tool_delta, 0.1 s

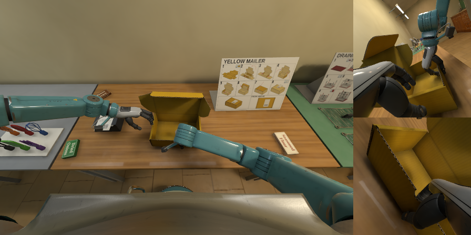R 28 577 234, 15 96 -23, -15 25 96, 0, tips 18 37 124, 17 48 122, 5 47 122. L -152 484 298, 40 91 -10, -89 35 -30, 49, tips 15 -15 124, 21 -79 125, 4 -79 125. Base. Head 0 55. Camera 593, 0 82 58, 100 0 0

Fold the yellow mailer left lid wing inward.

R498503511502499501501t501530486i503489494m500495498 L493507493509507484501t500500500i500499500m500500500 B500500500
